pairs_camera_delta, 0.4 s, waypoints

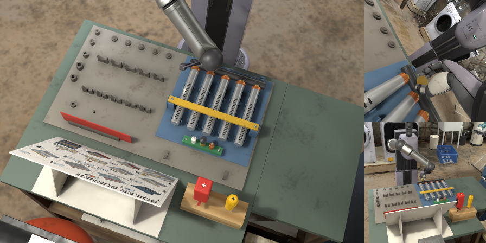R 77 -202 1459, 1 39 92, 4 -92 39, 19, tips 13 24 104, 20 54 106, 4 56 105, -9 34 50. Base. Camera 1344, 3 -39 -92

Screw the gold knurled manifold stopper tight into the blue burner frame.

position x=+1 y=-2 z=+0 rotation rx=-1.7 ry=+24.0 rz=+56.5 grip=-15 thumb thumb_x=+1 thumb_y=+19 thumb_z=-7 index index_x=-2 index_y=-12 index_z=-4 middle middle_x=+0 middle_y=-11 middle_z=-4 ring ring_x=+0 ring_y=+1 ring_z=-2 | base forward=+0 left=+0 turn_left=+0.0
